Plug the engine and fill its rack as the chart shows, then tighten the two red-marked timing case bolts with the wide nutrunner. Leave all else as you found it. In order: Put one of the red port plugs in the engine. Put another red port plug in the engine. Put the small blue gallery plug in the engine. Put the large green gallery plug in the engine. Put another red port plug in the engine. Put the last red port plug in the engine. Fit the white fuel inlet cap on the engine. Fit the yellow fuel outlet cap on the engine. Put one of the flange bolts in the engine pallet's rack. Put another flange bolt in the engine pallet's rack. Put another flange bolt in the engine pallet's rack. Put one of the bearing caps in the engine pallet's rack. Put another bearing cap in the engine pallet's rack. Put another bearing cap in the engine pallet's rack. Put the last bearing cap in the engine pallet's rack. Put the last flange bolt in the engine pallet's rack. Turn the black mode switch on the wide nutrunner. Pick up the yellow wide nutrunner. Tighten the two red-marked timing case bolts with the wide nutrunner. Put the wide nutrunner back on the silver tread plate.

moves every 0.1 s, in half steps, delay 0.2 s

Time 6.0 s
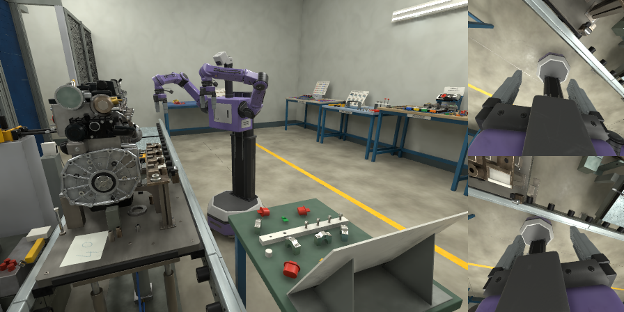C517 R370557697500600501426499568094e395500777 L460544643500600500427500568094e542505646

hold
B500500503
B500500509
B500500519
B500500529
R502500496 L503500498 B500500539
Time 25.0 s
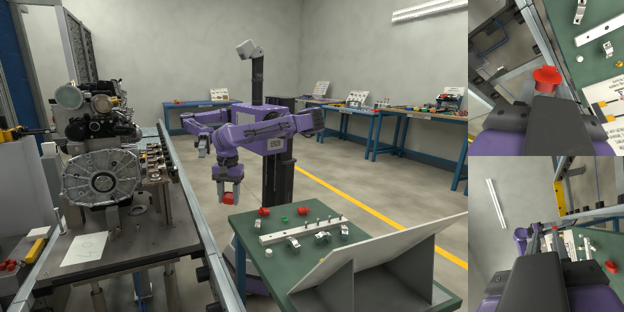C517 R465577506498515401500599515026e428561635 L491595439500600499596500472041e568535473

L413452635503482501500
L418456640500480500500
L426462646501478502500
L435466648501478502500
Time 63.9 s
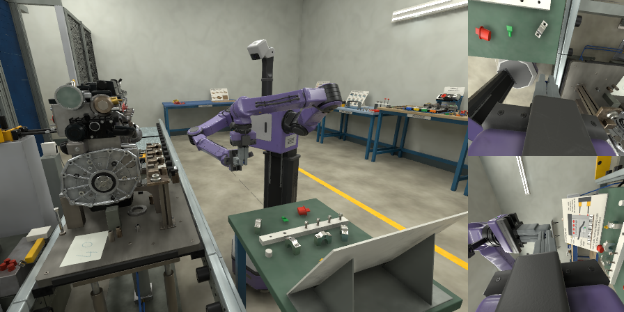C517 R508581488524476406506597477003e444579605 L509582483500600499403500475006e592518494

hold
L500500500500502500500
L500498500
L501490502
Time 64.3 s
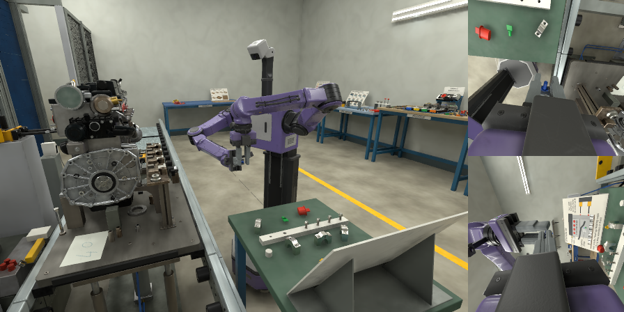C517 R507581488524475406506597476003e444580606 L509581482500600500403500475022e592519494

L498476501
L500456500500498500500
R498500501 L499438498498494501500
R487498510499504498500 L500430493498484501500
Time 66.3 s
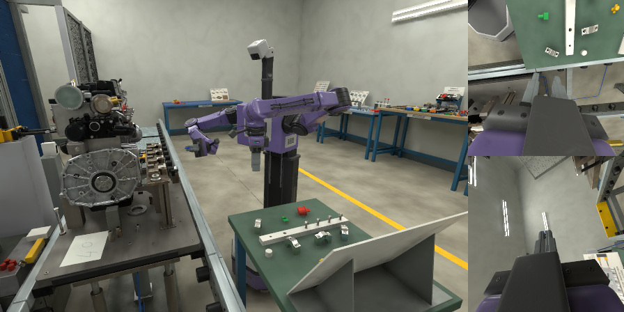C517 R439578537455478414517593467003e432573661 L522584470500600499513499401029e603523494

R352498618499546482500 L548562506500414500500
R353498617499544482500 L550566510500416500500
R354498619498544480500 L550568514500416500500
R354498619498544480500 L551572519500416500500
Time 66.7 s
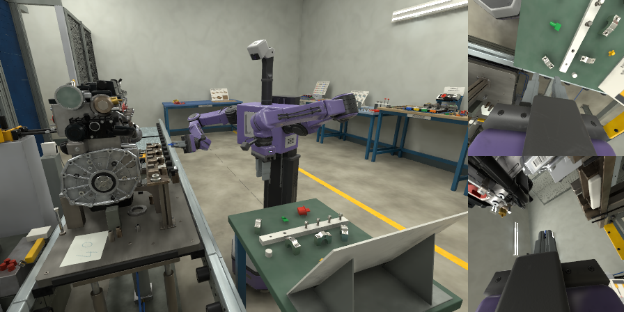C517 R419578553436482425518591463003e434569672 L529593471501600500551499414029e608528493

R354500619498544480500 L551574523500414500500
R354500619498544480500 L553578527500414500500
R357500620499544482500 L555580530500414500500
R368500611499540482500 L555582535500416500500
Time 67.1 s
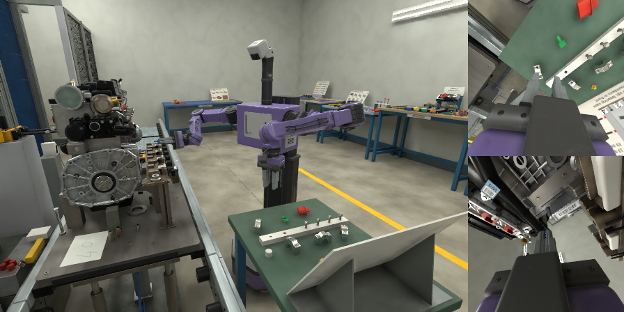C517 R396578571419490442518589459003e439562683 L537604474500600500584500446029e616536493

R384500599498536485500 L553584538500418500500
R411500576499528487500 L550580540500424500500
R438500556499520491500 L545572536500432500500
R464500533 L535556531500446500500
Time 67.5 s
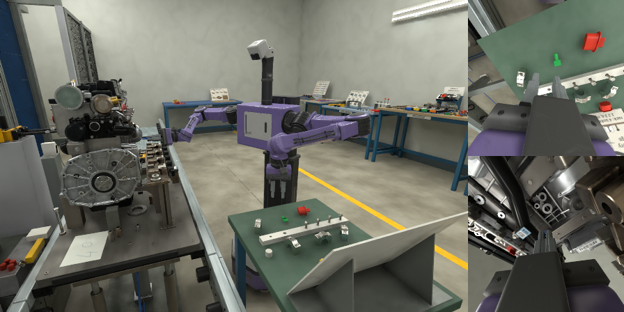C517 R374578589408498462517587454003e443558690 L546619480500600500600500493029e627549497

L525540522500460500500
L514524512
R498500501500502500500
hold
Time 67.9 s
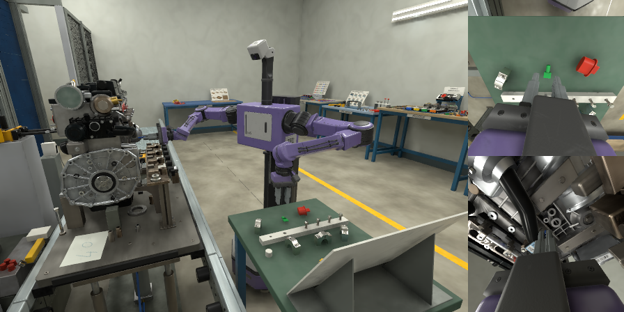C517 R370578593406500466517587453003e444558690 L551626484500600500598500519029e632557500

hold
L501500502
hold
R497500499 L501502502
R485500495 L502516499500498500500
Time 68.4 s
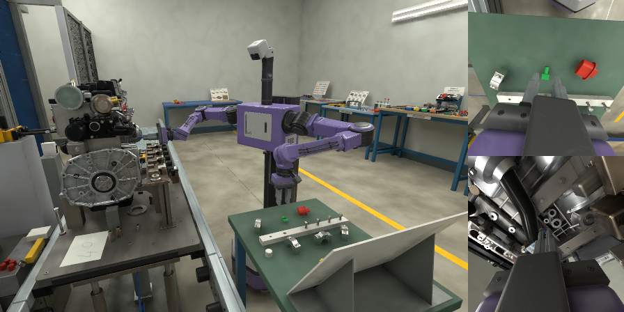C517 R370578593406500467516587453003e443558690 L551627484500600500598500520029e632557500

R468500489 L502536499
R445502482 L502560499500496500500
R427502476 L501576497500496500500
R427502476 L502578499
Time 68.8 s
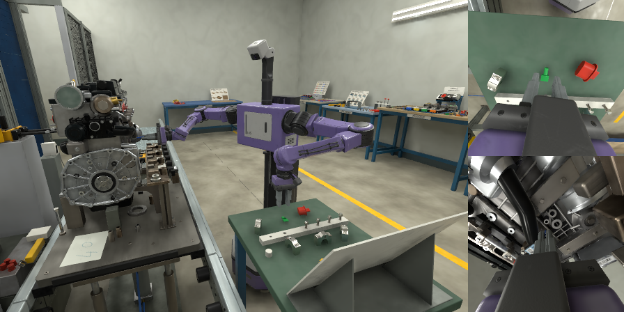C517 R367578592406500467516587453003e443558689 L551630484500600500598500521029e632557500

R438500478e482514469 L502566499
R456500484e488512479 L502548499
R473500490e492510486 L500532500
R485500495e496504493 L500520500
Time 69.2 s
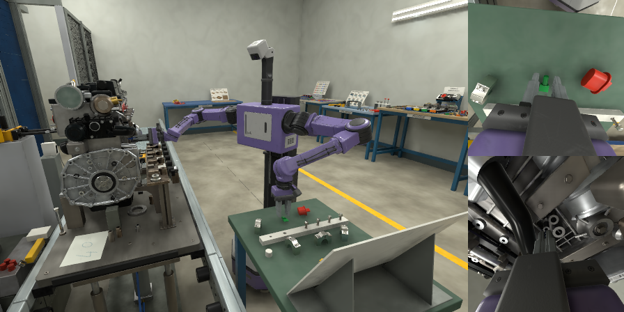C517 R356578588406500467516587453003e438560683 L552642484500600500597500522029e627553497

Re499502498
hold
L500500500
hold
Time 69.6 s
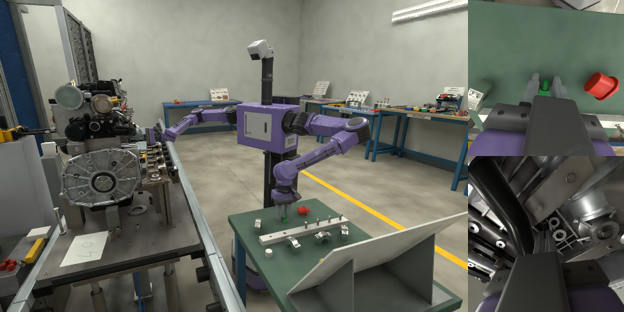C517 R354579587406500467517587453003e438561682 L552645484500600500597500522029e625552496

L500498500500500500471
hold
hold
hold
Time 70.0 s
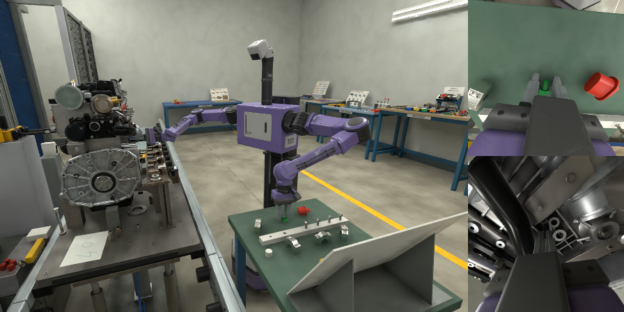C517 R354579587406500467516587453003e438561682 L552645484500600500597500522011e626552496

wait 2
R492500498 L500492500
R485500495 L500480500
R477500493 L500460500
R479500492 L500440500
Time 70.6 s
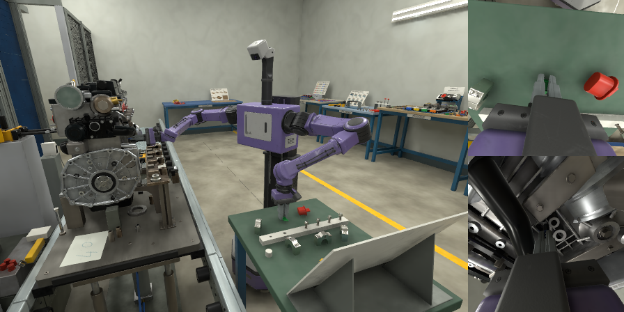C517 R353579587406500467516587453003e437561681 L552644484500600500597500522010e626552496

R483498494 L497422499500502500500
R492498498500500500510 L496412500500508500500
R492498498500500500507 L491414496501520497500
L487424494501532497500
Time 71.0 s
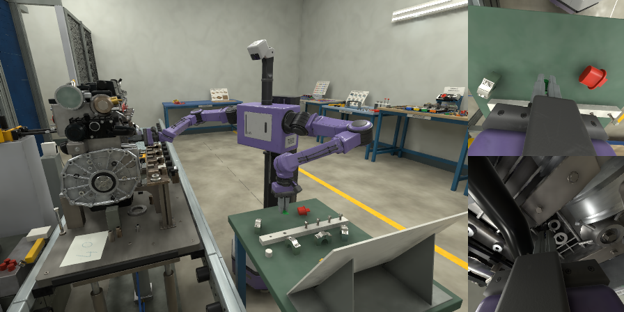C517 R351578586406500467517587453012e437562679 L551633484499600500598501521010e631556499

L485436490501546497500
R503500501 L481446488500556500500
R508500502 L477454486500566500500
R517500506 L474458488500570500500
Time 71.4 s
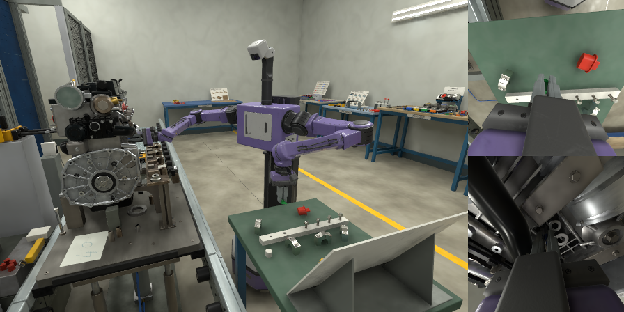C517 R350578586406500467517587453009e436562679 L549622482501600500600499500010e630554499

R533500513 L474460488500572500500
R550500517 L474460488500572500500
R568498516500498500500 L474460488501572502500
R579494507501496502500 L473460486501572502500
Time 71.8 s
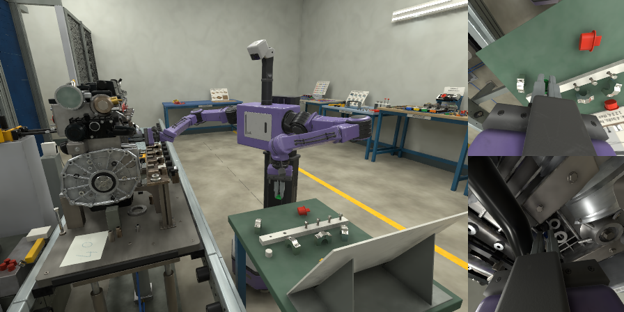C517 R353578587406500467517587453009e437561680 L546616481501600500594499467010e627549497

R582486481502490503500 L472462489501572502500
R580476450505482504500 L471462490500572500500
R578466412507474508500 L469462491500572500500
R578460381510466508500 L469462491500574500500
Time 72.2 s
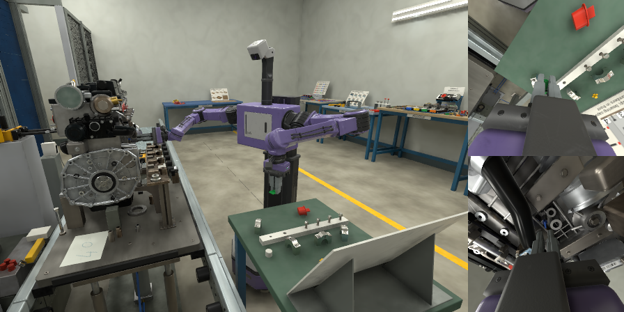C517 R366577586407499463518587455009e440559686 L541610478500600500571500430010e622541495

R583458362512462512500e471514447 L469462491500574500500
R590456354512458512512e470518441 L469462491500574500500
R597458354513458513500 L468462493500572500500
R604462359512456512514 L469464495501572502500
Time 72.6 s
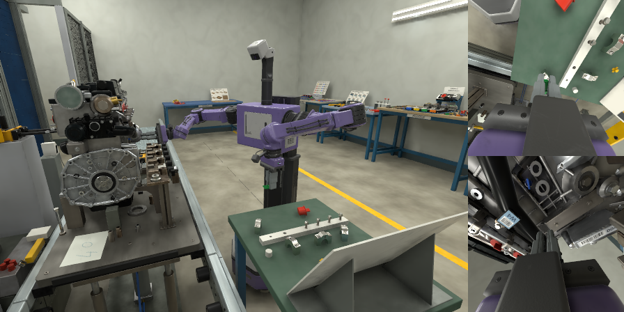C517 R377571570414497448520590462009e438560681 L537604477501600500543500410010e618536494

R614466363513454513500 L467464496501572502500
R624470368513454513500 L467464496501572502500
R634476376513452513500 L466464497500572500500
R641480386513452513500e482504439 L465464500500572500500
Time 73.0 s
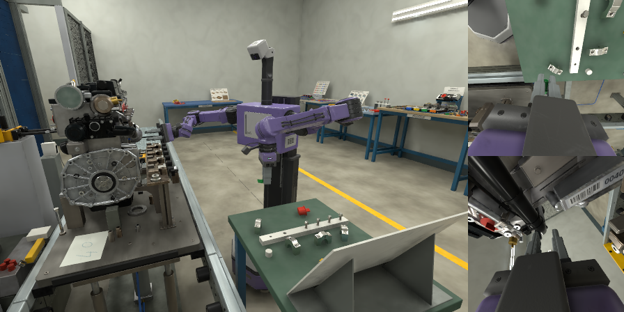C517 R393566548429496430522594473026e433562671 L532599476500600500505500400010e613531494

R649486398513450513500 L463464501500574500500
R656492407513450513500 L463466504500572500500
R664498419514450515500 L462466506500572500500
R669504428514450515500 L460466507501572502500
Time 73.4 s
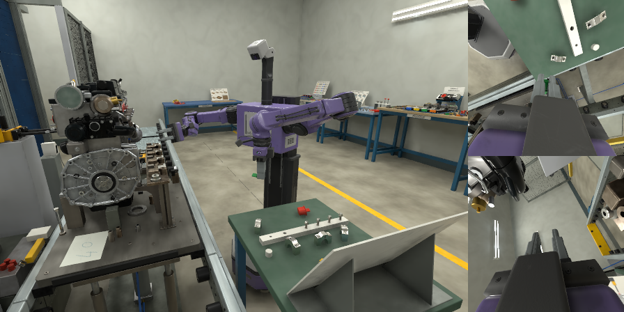C517 R415562530449497414520597485026e430563661 L526593476500600500466500406010e608526494

R673510439515452514500e493496441 L459468510501574502500
R675516447514452512500e495498438 L458468511501574502500
R677524453514452512500e496494435 L456470517498574501500
R674530457513454513500e500496426 L456472519498572501500
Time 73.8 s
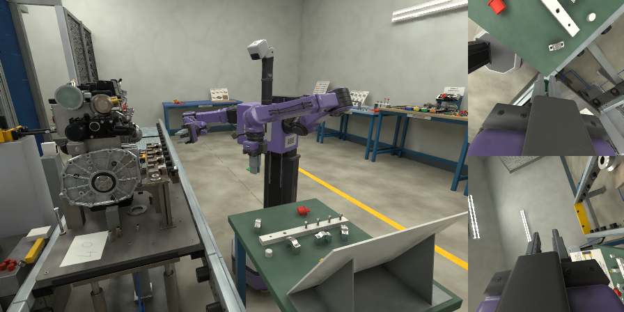C517 R445563517476502403514599498026e428562649 L519587477500600500429500430010e600521494

R673534458513456513500 L456474524500566500500
R671540454512458512500 L460478524500558500500
R668544449511460510500 L467484519500546500500
R662548443511462510500 L477490516501532502500
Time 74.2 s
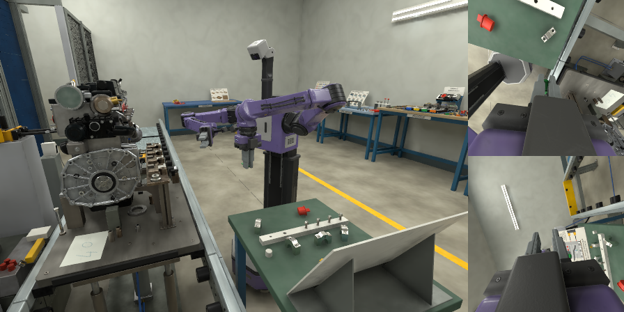C517 R472568510500507400506600507026e428561637 L512583481500600500408500461010e594518495

R646546444510466508500 L487494510501520502500
R628542445510472508500
R597534456507478508500e532506421
R569524468505484504500e526508442
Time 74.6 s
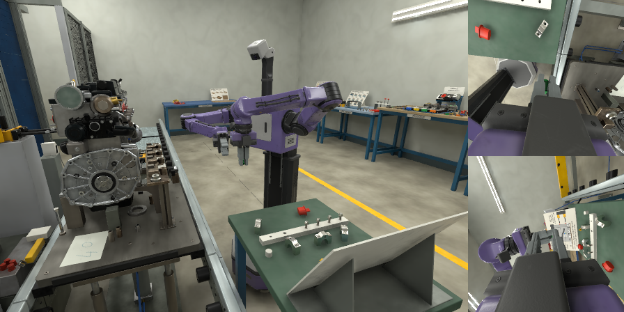C517 R496575502518513403499599513026e432561620 L509582483499600500403499475010e592517495

R538516482
hold
hold
hold
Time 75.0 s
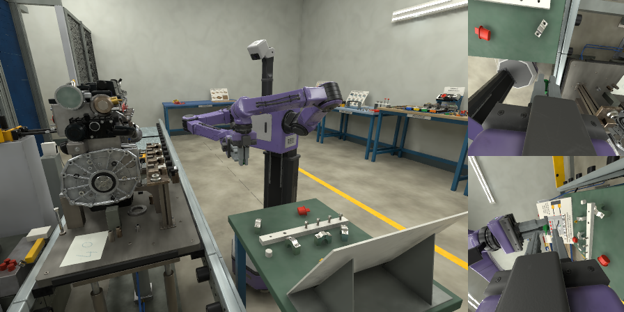C517 R505579498524515404496599515026e436562613 L509582483499600500403499475010e592517495

L500500500
hold
R502500499
R503500489 L500500500499500498500
R506502478
R508506463
R509508453
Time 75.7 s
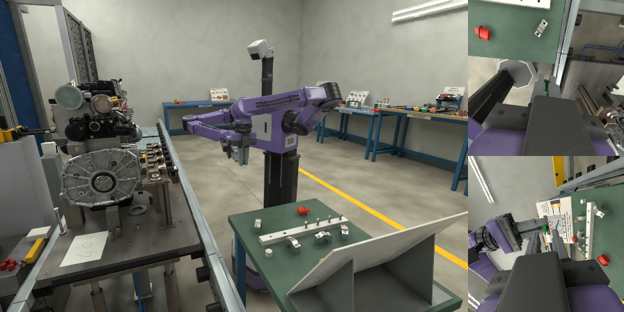C517 R506579497525515404497599515026e436562611 L509582483500600500403500475010e592517495

R510508454
R509506464
R506504478
hold
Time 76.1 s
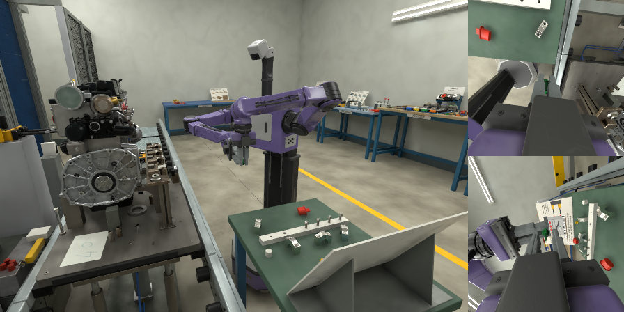C517 R507580491525515404497599515026e439563607 L509582483500600500403500475010e592517495

hold
hold
R500498500500500500474
hold
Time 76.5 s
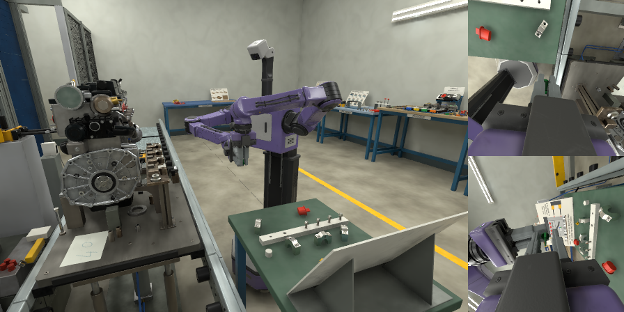C517 R507580488525515404497599515026e440563605 L509582483500600500403500475010e592517495

hold
R501502502
hold
hold
L500496500501500502516
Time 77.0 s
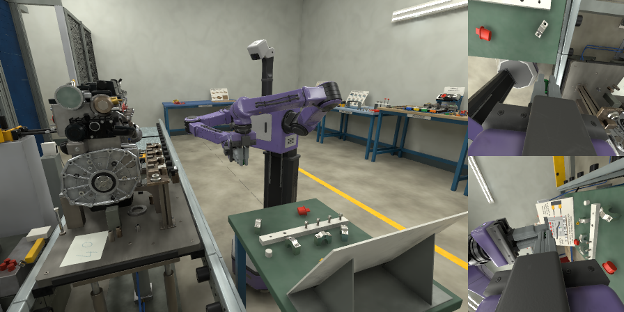C517 R508580488525515404496599515003e440563605 L509582483500600500403500475010e592517495

hold
hold
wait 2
L498500501500500500500
L498494501
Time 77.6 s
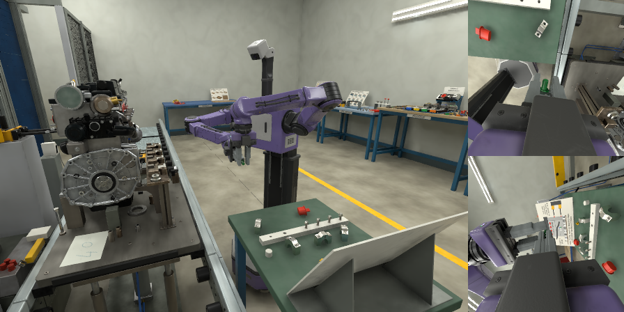C517 R508580488525515404497599515003e440563605 L509581483500600500403500475026e592517495

L500480500
L500456500
L500428500
L498418501
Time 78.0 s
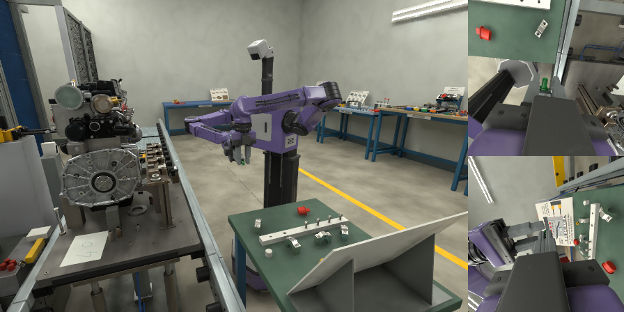C517 R508580488525515404497599515003e440563605 L509579482500600500403500475026e592516496

L498424501499500498500
L498446501
L500470500
L500486500
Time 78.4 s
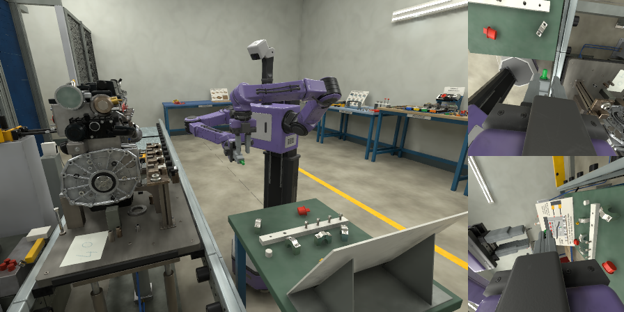C517 R508580488525515404497599515003e440563605 L509568483500600500403500475026e592513498

hold
hold
hold
B500500501
B500500510
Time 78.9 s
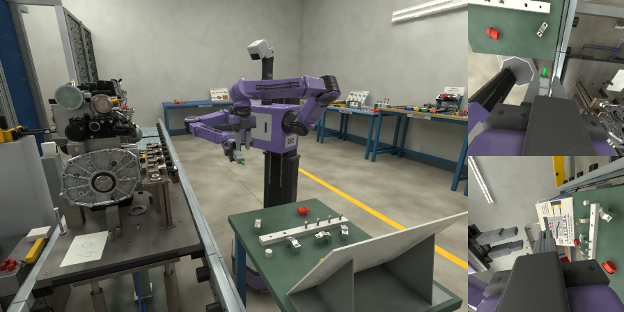C517 R508580488525515404497599515003e440563605 L509566483501600499403500475026e591511499

B500500527
L503500498 B500500546
R505500497 B500500559
L506500499 B500500564
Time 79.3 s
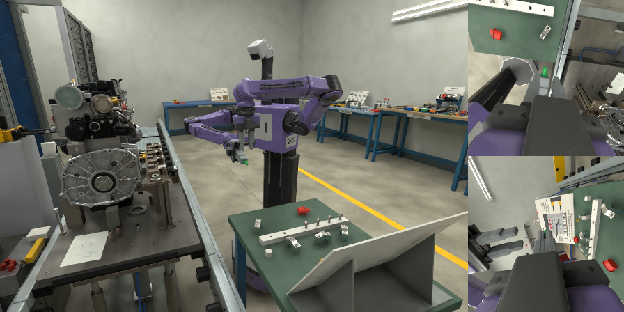C517 R516580485531515406496599515003e441563597 L517566480501600499405501469026e599511502

B500500561
B500500550
B500500533
B500500514
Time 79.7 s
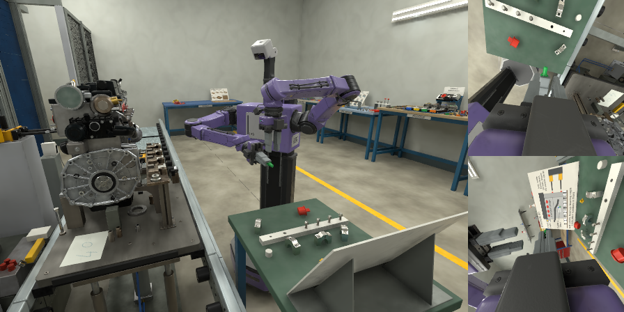C517 R539580480547515413493599514003e446563577 L542566475500600500412500453026e617512510

R494500501 L494500501
hold
R497500502
hold
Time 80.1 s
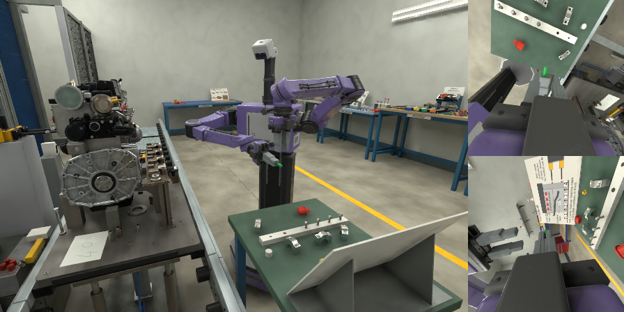C517 R542580480549515414493599514003e446563575 L545566475501600500413500451026e620511512

hold
hold
L500500500
hold
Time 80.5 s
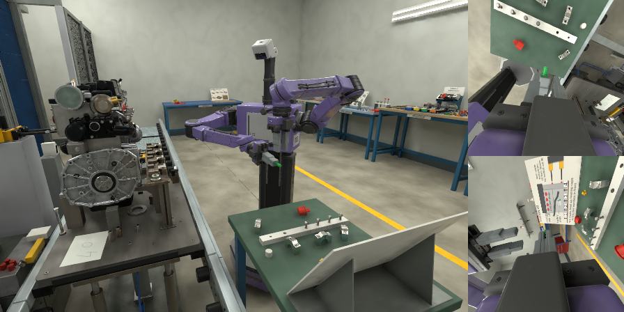C517 R542580480549515414493599514003e446563575 L545566475501600500413500451026e619511512

hold
R486496499500504500500 L507494503500494500500
R466492497499506498500 L516490507500484500500
R432484491497514499500 L531488517500470500500
R402478488496520498500 L547492524500456500500
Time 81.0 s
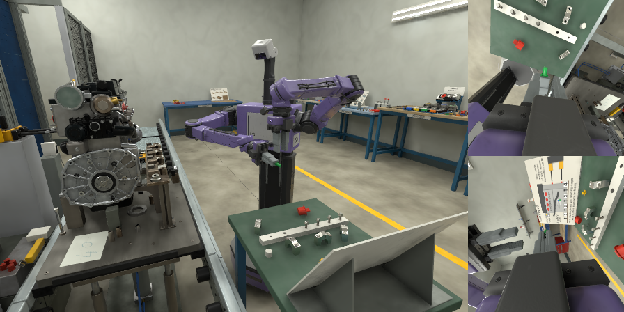C517 R541580480548515414493599514003e445563576 L545565475501600500414500450026e620511512

R369472487496526498500 L560508530500444500500
R347468489495532496500 L567528535500436500534
R329466495495536496500e443498573 L569560538500432500500
R323466500494538494500e445500579 L567588539500434500500
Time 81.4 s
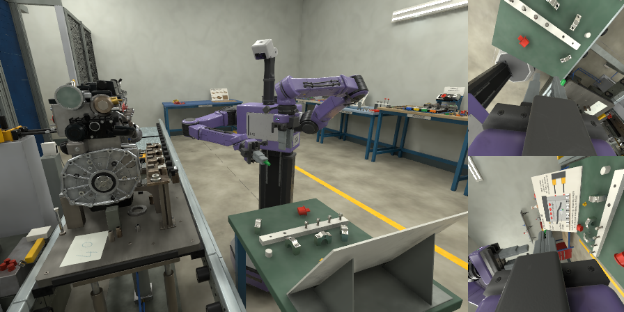C517 R525577478539513409495599513003e438561583 L552565478500600500428500431026e629513515

R320468510492538495500e448500585 L560616539500438500500
R320470518492538495500e453498586 L554634536500442500500
R321474527493538497500e456498591 L548648534502448499500
R321478536495540496500 L543654533500452500500
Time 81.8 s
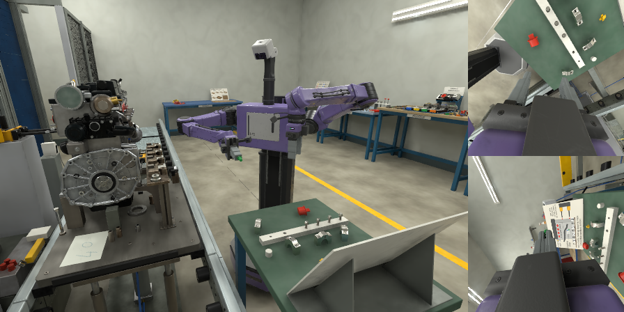C517 R498572478520510403500600510003e430561596 L562579484500600499456499410060e641523516

R323480547494540494500 L537658531500456500500
R327482557494540494500 L533658529500460500500
R331486568492542495500 L528648528501466502500
R335490579492542495500e483502605 L523630523501472502500
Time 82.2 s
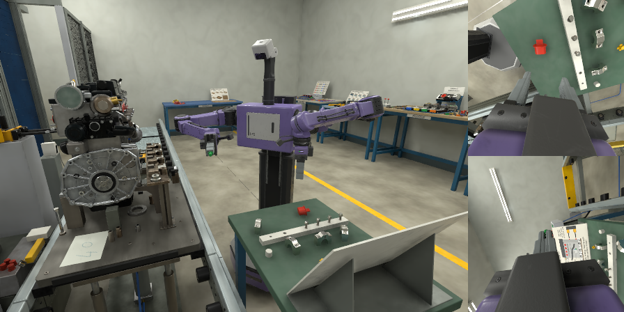C517 R473568483503507400504600507003e425560607 L568600488500600500479500402060e647533516

R342494590492542495500e491504606 L517602518500478500500
R345496599492542495500e495500612 L513572513500484500500
R354500610494544494500e502498613 L507542508
R359502619494544494500
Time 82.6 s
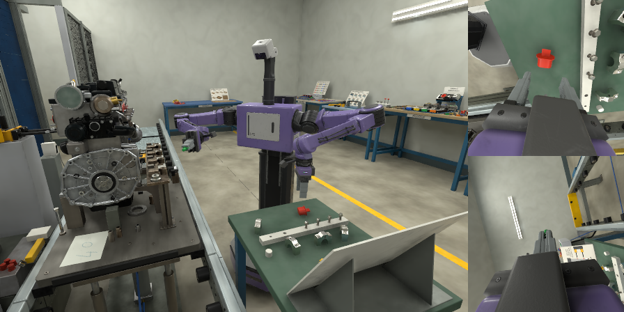C517 R444566496478503402508600501003e421560628 L573623492500600501497501400060e649542515

R369506629494544494500
R378510635492544495500
R387516642492544495500
R392518648492544495500
